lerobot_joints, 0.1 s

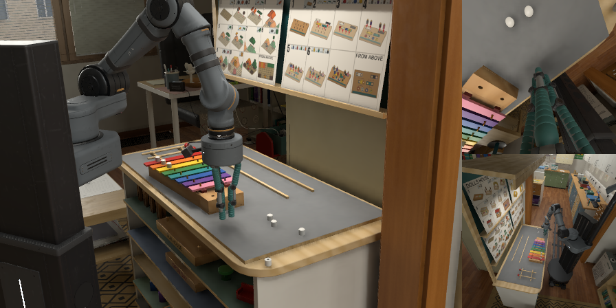R joints -4 94 43 116 -7 24 -61, 215 -329 48, 0 0 -100, -57 -82 1, 13. Torso joints 765. Base. Camera -839 -883 586, 85 43 -31, 44 -90 -4
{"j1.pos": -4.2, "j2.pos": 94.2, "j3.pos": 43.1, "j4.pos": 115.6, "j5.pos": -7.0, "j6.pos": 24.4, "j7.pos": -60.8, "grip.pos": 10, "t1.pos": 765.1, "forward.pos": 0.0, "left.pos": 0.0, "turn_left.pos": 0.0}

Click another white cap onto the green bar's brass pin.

{"j1.pos": -10.0, "j2.pos": 94.6, "j3.pos": 38.1, "j4.pos": 121.0, "j5.pos": -7.1, "j6.pos": 24.3, "j7.pos": -55.3, "grip.pos": 6, "t1.pos": 765.1, "forward.pos": 0.0, "left.pos": 0.0, "turn_left.pos": 0.0}
